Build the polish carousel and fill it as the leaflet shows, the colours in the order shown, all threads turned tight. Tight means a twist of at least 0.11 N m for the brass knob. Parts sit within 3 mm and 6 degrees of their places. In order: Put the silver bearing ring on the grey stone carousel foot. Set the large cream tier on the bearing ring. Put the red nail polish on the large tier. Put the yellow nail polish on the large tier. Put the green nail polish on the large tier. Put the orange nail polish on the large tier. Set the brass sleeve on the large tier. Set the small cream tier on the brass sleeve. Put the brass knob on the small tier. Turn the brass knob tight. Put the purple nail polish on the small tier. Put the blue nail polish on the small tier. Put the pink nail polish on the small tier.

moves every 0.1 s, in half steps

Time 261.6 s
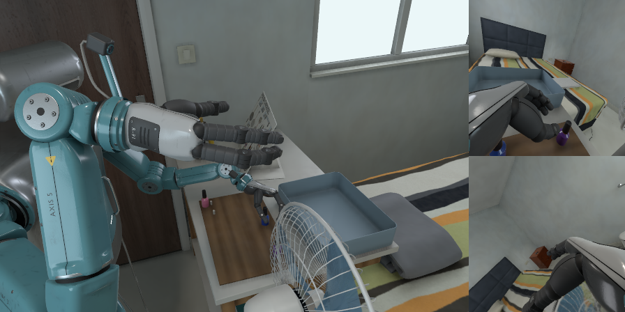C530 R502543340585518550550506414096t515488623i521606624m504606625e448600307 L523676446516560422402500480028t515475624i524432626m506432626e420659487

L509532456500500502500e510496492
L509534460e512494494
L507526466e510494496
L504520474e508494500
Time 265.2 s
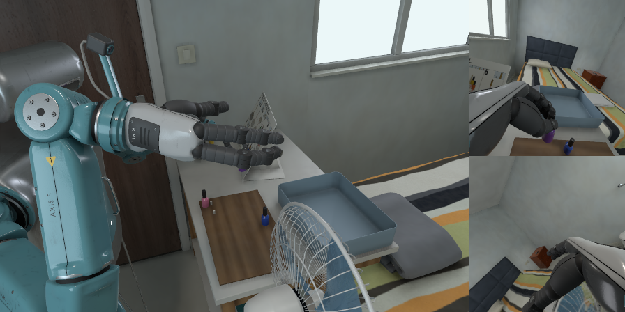C530 R502543340584518550550506414096t515488623i521606624m504606625e448600307 L499643499541560432414500449009t516467624i524443626m507442626e393648525

L460470599500486500500
L460474599500486500500
L458478599500486502500
L458482601500486502500
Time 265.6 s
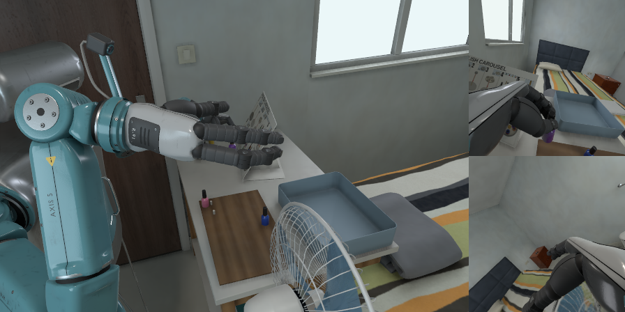C530 R502543340584518550550506414096t515488623i521606624m504606625e448600307 L491637521547560436420500440009t516467624i524443626m507442626e384643529

L458488601500486500500
L458492601500486500500m499508497
L458498601500486500500
L458502601500486500500
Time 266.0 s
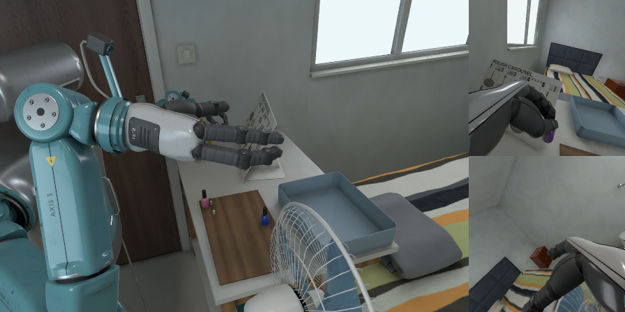C530 R502543340584518550550506414096t515488623i521606624m504606625e448600307 L482635542554560441426500433009t516467624i524443626m507442626e378642531

L458508601500486500500
L458510601502486500500
L458512601502486502500
L458514601500486502500
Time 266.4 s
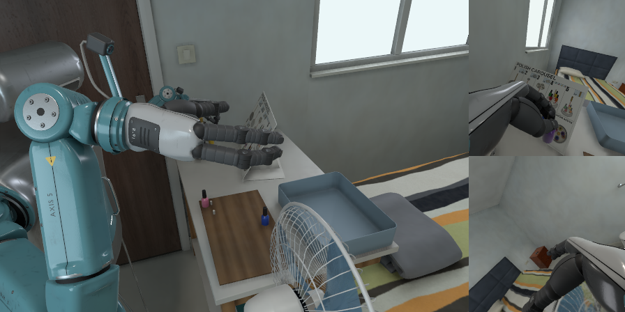C530 R502543340584518550550506414096t515488623i521606624m504606625e448600307 L473637564559560447433500426009t516467624i524443626m507442626e376640532

L458514601500486500500
L460514601500486500500
L460516601502486500500
L460520599502488500500
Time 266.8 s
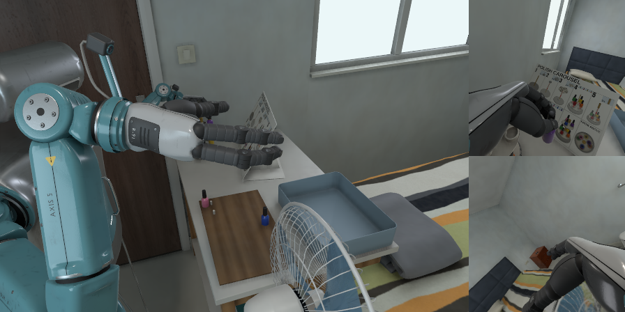C530 R502543340584518550550506414096t515488623i521606624m504606625e448600307 L465640586564560452440500420009t516467624i524443626m507442626e378635535

L464522589502490500500
L471524572500492502500
L479522552
L489516530
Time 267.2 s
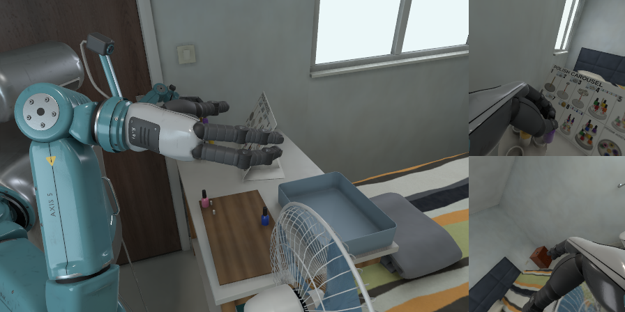C530 R502543340584518550550506414096t515488623i521606624m504606625e448600307 L458645601566560455444499417009t516467624i524443626m507442626e382629539

L496510516502498500500
L498506508
hold
hold
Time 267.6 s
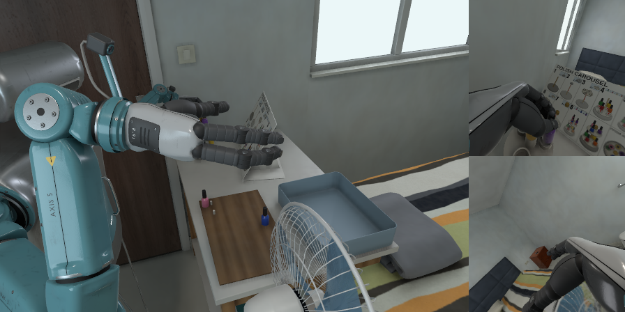C530 R502543340585518550550506414096t515488623i521606624m504606625e448600307 L458646604567560456445500416009t516467624i524443626m507442626e384628540

Lm499508496
hold
hold
L500502500502500500500
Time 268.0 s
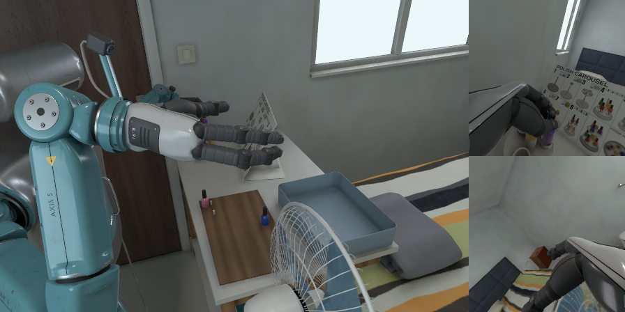C530 R502543340585518550550506414096t515488623i521606624m504606625e448600307 L458646604567560456445500416009t516467624i523443626m506443626e383628540

L502504498506500500500
L502506496508500502500
L502508496508500502500
L502508498506500500500
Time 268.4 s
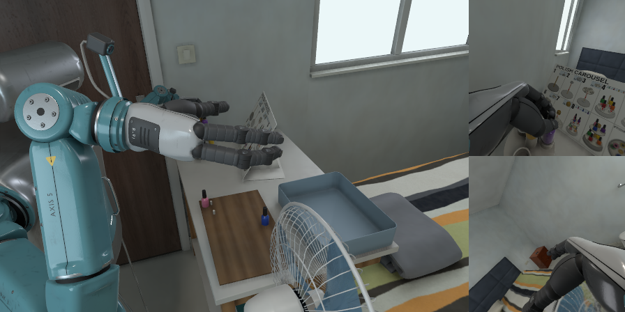C530 R502543340585518550550506414096t515488623i521606624m504606625e448600307 L458648603566563459445503416009t516467625i523443626m506443625e383629539

L502510498
L500512500
L500512500
L500512500
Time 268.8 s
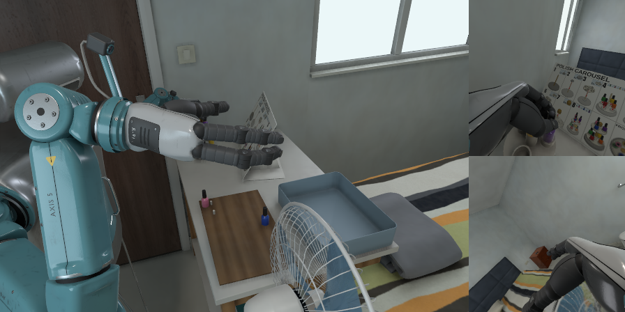C530 R502543340584518550550506414096t515488623i521606624m504606625e448600307 L458650603566563460445505416009t516467625i523443626m506443625e383631538

L500510500
L500508500
hold
hold
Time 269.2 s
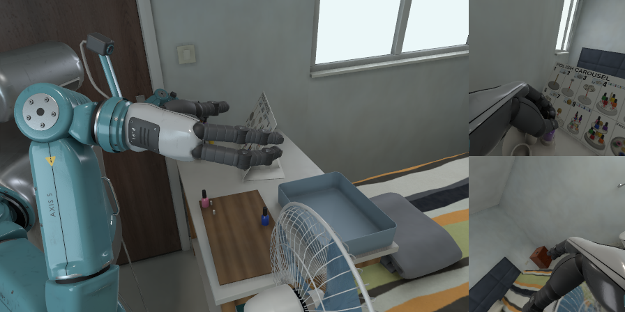C530 R502543339585518550550506414096t515488623i521606624m504606625e448600307 L458651603566563460445505417009t516467625i523443626m506443625e383631538

hold
Lt500493498i500503499m500504498
L500500500t499500500i500501500m500501500
Lt500501500i500499500m500499500
Lt500501500i499498500m500498500
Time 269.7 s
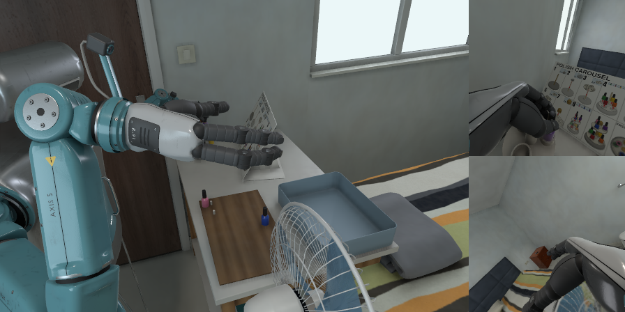C530 R502543340584518550550506414096t515488623i521606624m504606625e448600307 L458651603566563460445505417013t516469625i524442626m506441626e383631538

Lt500501500i500497500m500498500
Lt500502500i500497500m500497500
Lt500505500i500494500m500494500
Lt499504500
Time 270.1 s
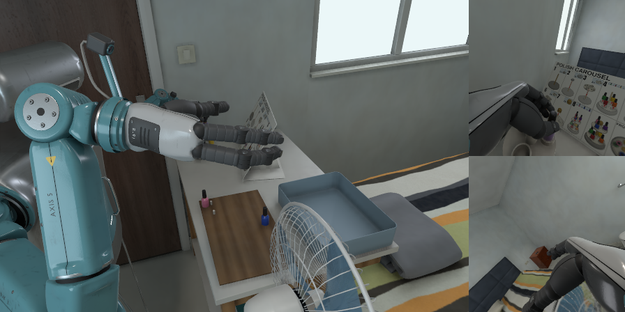C530 R502543340585518550550506414096t515488623i521606624m504606625e448600307 L458652603566563460445505417019t516471625i524438626m506438626e383631538

Lt499501500
hold
L494494504
L486484510
L478470508t500502500i500497500m500497500
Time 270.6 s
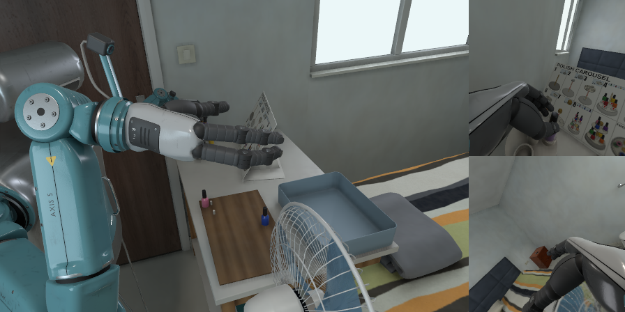C530 R502543340584518550550506414096t515488623i521606624m504606625e448600307 L457651604566563460445505416023t515473625i523435626m506435626e383630538

L472454500500502500500
L482454472
L509468434500504500500e460532477
L534486407
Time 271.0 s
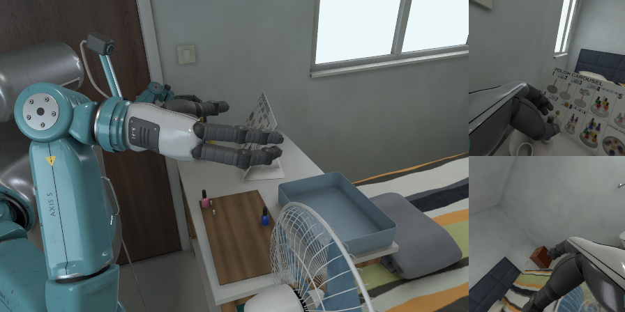C530 R502543340584518550550506414096t515488623i521606624m504606625e448600307 L454642598566563459444505417028t515474625i523432626m506432626e376632537

L544494397498504500500
L548500397498506500500
L548500397498506500500
L548502399498506500500
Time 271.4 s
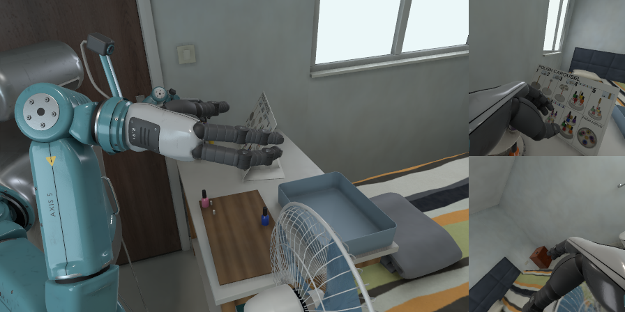C530 R502543340585518550550506414096t515488623i521606624m504606625e447600307 L464641576564564457442504419028t515474625i523432626m506432626e372641530

L548508399498506500500
L548514399496506500500
L546518399496506500500
L546522399498506500500
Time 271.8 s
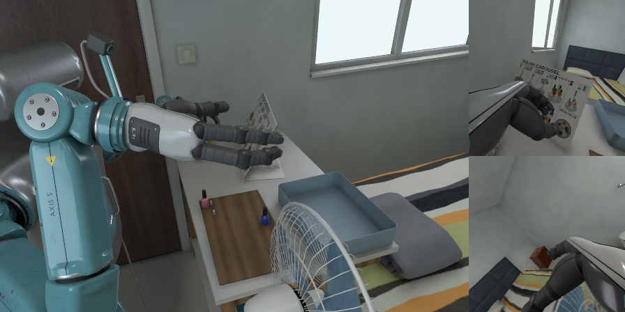C530 R502543340585518550550506414096t515488623i521606624m504606625e448600307 L474644555562563454439502421028t515474625i523432626m506432626e372647525

L546526401
L546528403498504500500
L546532403498504498500
L544536403498506500500
